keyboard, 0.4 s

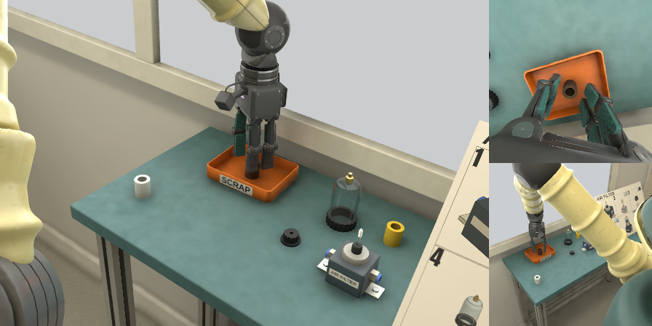R 42 500 806, 0 100 -1, -40 0 92, 45. Camera 1353, 3 54 84, 100 -5 0

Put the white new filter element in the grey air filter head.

> a44 r21 s16 q15
